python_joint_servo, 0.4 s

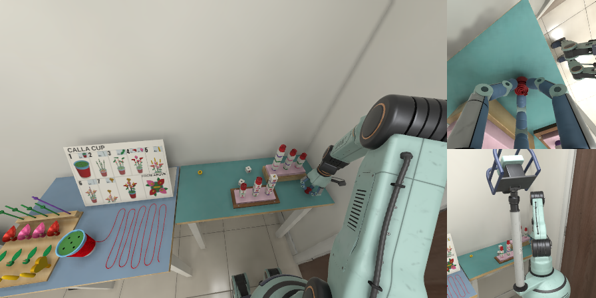R joints 36 37 106 9 31 -160, 374 -290 831, 0 0 -100, -46 89 0, 20, tips 0 -17 147, 16 9 147, -17 10 147. Torso joints 272. Base. Camera 53 199 1523, 69 -9 -72, -13 -99 0
arm.servo_j([0.624, 0.650, 1.844, 0.154, 0.541, -2.801])
arm.gripper.move(0.020)
arm.move_thumb(0.000, -0.017, 0.147)
arm.move_index(0.016, 0.009, 0.147)
arm.move_middle(-0.017, 0.010, 0.147)
torso.move(0.272)
base.move(0.000, 0.000, 0.000)

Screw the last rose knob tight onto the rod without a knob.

arm.servo_j([0.610, 0.580, 1.879, 0.152, 0.567, -2.809])
arm.gripper.move(0.005)
arm.move_thumb(0.000, -0.013, 0.145)
arm.move_index(0.010, 0.006, 0.144)
arm.move_middle(-0.012, 0.007, 0.144)
